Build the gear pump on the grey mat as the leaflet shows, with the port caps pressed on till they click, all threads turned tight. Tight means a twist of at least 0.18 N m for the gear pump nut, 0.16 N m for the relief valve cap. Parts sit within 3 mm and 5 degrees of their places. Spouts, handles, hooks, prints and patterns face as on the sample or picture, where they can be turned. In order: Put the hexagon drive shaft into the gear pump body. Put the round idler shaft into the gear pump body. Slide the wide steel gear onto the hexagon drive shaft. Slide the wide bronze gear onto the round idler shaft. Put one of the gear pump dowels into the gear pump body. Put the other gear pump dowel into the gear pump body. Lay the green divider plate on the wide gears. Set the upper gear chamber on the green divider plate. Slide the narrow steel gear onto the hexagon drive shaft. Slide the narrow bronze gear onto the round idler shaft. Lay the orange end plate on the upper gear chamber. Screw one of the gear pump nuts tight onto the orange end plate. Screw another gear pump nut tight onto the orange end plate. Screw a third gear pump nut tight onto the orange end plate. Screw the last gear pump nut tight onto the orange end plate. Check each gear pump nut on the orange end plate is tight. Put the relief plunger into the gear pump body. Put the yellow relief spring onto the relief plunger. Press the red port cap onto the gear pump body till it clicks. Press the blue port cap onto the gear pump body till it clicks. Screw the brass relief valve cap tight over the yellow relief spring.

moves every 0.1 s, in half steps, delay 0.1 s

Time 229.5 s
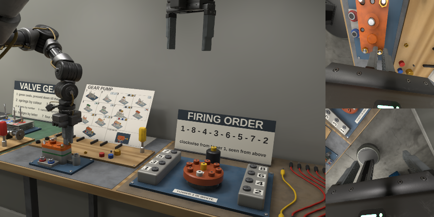C512 R514501420499600500561501421110e476433370 L405601530500600500562500579012e372497567

L502502498498624500500e498504502
L502502498498624500500
L502502498498624500500
L502502498498618500500
L502502498500580500500
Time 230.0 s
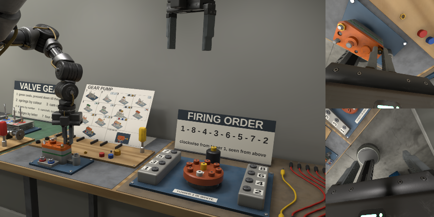C512 R514501420499600500561501421110e477432369 L406601530500600500600500500012e372496566

hold
hold
hold
L502490498500500500510
L502482498498492500505
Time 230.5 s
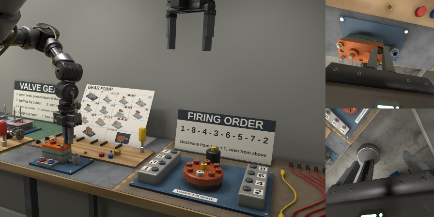C512 R514501420499600501561501421110e477433369 L406601530500600500590500456012e373496566

L502480498500456500500
L502482498500412498500
L502488496502382498500
L500492498500374498500
L502496498500374500500e494506504
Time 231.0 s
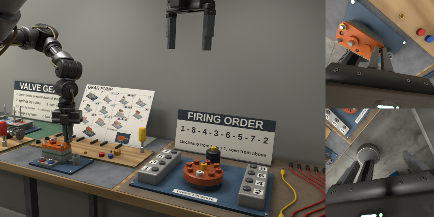C512 R514501420499600500561501421110e477432370 L406599530500600500600500499007e372496567

L500500502500376500500
L500502500500374500500
L498502500500376500500
Re500502500 L498500500500376500500e496508502
L500498500500376500500
